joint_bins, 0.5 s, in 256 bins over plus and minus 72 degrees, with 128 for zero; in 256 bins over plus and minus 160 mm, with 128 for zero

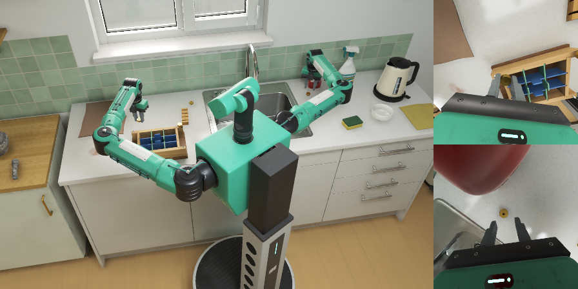R joints 116 92 -120 65 -90 87 -143, 393 -842 64, -2 0 -100, -90 -43 1, 40. L joints 95 23 -92 72 94 -91 -7, 707 116 138, 0 0 -100, -84 -55 0, 24. Torso joints 658. Base. Camera -728 727 1408, 57 -44 -70, -63 -78 -2

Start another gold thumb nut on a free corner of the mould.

128 128 128 128 128 128 128 93 125 134 129 127 126 129 110 0 128 128 128 128
